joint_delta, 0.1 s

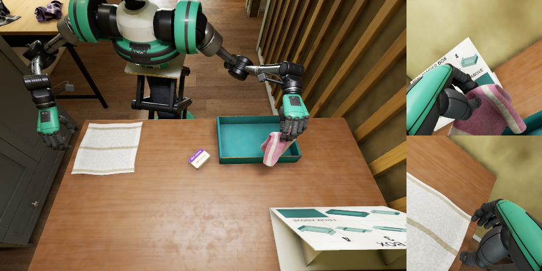R joints 36 60 -28 124 53 -71 33, 491 -203 101, 2 10 -100, 97 24 4, 59, tips 15 10 124, 21 84 125, 4 84 125, -13 84 122, -27 87 109. L joints -8 41 59 109 69 -68 -17, 416 587 190, 46 1 -89, -88 -13 -46, 2, tips 15 -44 122, 23 -61 127, 4 -61 126, -13 -54 123, -28 -53 109. Torso joints 231. Base. Camera 833 375 774, -54 -8 -84, -15 99 0

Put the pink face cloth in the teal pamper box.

R500500500500500500500501t500499500i500499500m500500500r500500500l500500500 L501495507489499508487498t506465478i497528488m502515493r500503499 B500500500
